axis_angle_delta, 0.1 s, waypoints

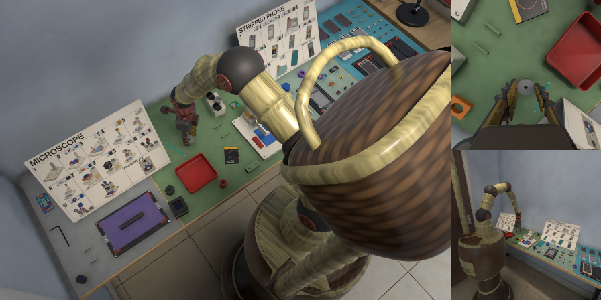R 599 -29 850, 0 0 -100, -50 87 0, 38. Base. Camera 42 404 2092, 29 -35 -89, -73 -68 3

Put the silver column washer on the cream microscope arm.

position: -3.2 -7.2 6.5; rotation: 0.00 0.02 1.00 14.2; gripper: 0.0
base: 0.0 0.1 0.0
